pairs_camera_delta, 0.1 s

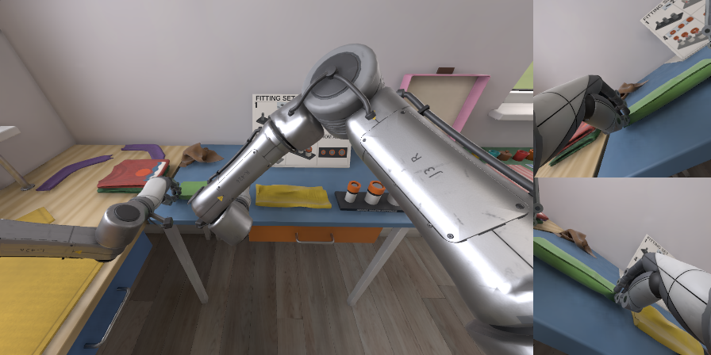R -95 60 671, 0 29 96, 0 -96 29, 0, tips 18 44 133, 26 59 135, 7 59 134, -11 47 61. L -311 60 671, 0 29 96, 0 96 -29, 0, tips 18 -45 133, 25 -61 135, 7 -60 135, -11 -47 60. Base. Head 0 38. Camera 1256, 0 -79 -62

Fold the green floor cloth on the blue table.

R: position x=+0 y=+16 z=-1 rotation rx=+0.0 ry=+0.1 rz=-0.1 thumb thumb_x=+0 thumb_y=+8 thumb_z=-2 index index_x=-1 index_y=-5 index_z=-1 middle middle_x=+0 middle_y=-3 middle_z=-1 ring ring_x=+0 ring_y=+0 ring_z=+0 | L: position x=+0 y=+16 z=-2 rotation rx=-0.1 ry=+0.0 rz=+0.0 thumb thumb_x=+0 thumb_y=-8 thumb_z=-3 index index_x=-1 index_y=+5 index_z=-2 middle middle_x=+0 middle_y=+4 middle_z=-2 ring ring_x=+0 ring_y=+0 ring_z=+0 | base forward=+0 left=+0 turn_left=+0.0
